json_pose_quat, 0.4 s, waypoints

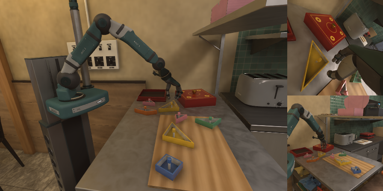R 457 441 104, -1 -11 -99, 61 79 -9, 35, tips 15 23 124, 21 71 125, 4 76 125. Base. Camera 866 -381 431, -58 74 -32, 79 61 -4
{"arm": {"position": [0.457, 0.441, 0.104], "rotation": [0.015, 0.322, 0.945, -0.052], "gripper": 0.035, "thumb": [0.015, 0.023, 0.124], "index": [0.021, 0.071, 0.125], "middle": [0.004, 0.076, 0.125]}, "base": [0.000, 0.000, 0.000]}

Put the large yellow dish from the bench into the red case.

{"arm": {"position": [0.443, 0.468, 0.089], "rotation": [0.008, 0.340, 0.940, -0.003], "gripper": 0.039, "thumb": [0.016, 0.020, 0.125], "index": [0.021, 0.073, 0.126], "middle": [0.004, 0.074, 0.125]}, "base": [0.000, 0.000, -0.001]}
